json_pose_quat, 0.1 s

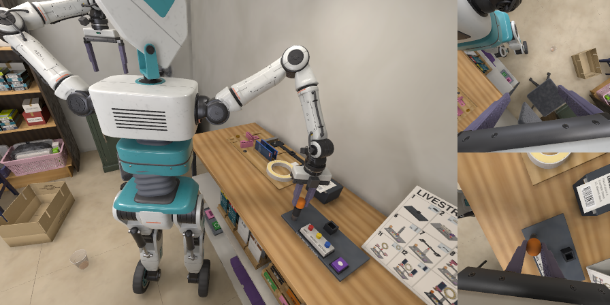R -94 -591 117, 0 0 -100, -1 -100 0, 35. L 339 282 472, 0 0 -100, 0 100 0, 128. Base. Camera -664 -279 720, 83 -2 -56, 2 -100 6
{"right": {"position": [-0.094, -0.591, 0.117], "rotation": [0.001, -1.000, 0.003, -0.001], "gripper": 0.035}, "left": {"position": [0.339, 0.282, 0.472], "rotation": [0.000, 0.000, 1.000, 0.000], "gripper": 0.128}, "base": [0.000, 0.000, 0.000]}

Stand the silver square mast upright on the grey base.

{"right": {"position": [-0.094, -0.591, 0.111], "gripper": 0.028}}
